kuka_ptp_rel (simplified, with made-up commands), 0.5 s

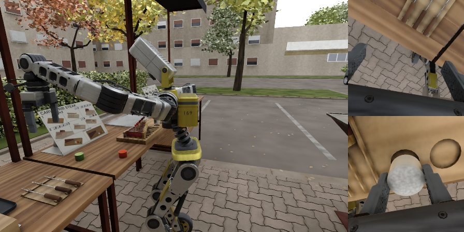R joints 88 129 -99 132 -96 82 21, 162 -467 78, 0 0 -100, -30 -95 0, 47. L joints 121 58 -98 71 -80 113 -166, 464 419 323, 0 0 -100, 0 -100 0, 110. Torso joints 395. Base. Camera -6 1061 518, 1 -97 -26, -100 -1 -1

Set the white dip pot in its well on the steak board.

R: PTP_REL {A1 -0.43, A2 -0.55, A3 -1.79, A4 -0.34, A5 -1.21, A6 -1.77, A7 0.39}
R: GRIP(42.8)
